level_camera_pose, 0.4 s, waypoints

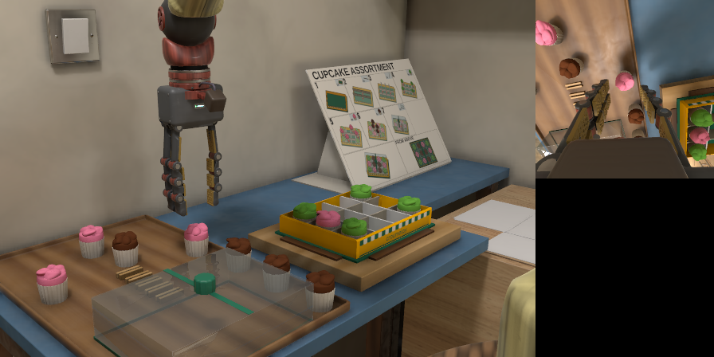R -118 288 896, 0 100 0, 81 0 59, 52. Camera 393, 0 28 96, 100 0 0
R470572474500600500581500559052

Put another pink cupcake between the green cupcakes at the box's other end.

R470584474
